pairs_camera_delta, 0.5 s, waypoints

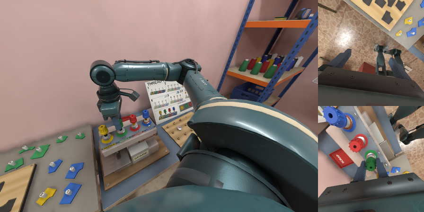R -164 71 433, 0 80 60, 18 59 -79, 29. L -436 277 11, 0 80 60, 63 -47 62, 110. Base. Head -51 37. Camera 1340, 0 -80 -60

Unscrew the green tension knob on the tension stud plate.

R: position x=+0 y=+1 z=+0 rotation rx=-0.4 ry=+4.7 rz=+3.5 grip=+15 | L: position x=+0 y=+0 z=+0 | base forward=+0 left=+0 turn_left=+0.0 | head pan=+0.1 tilt=+0.0
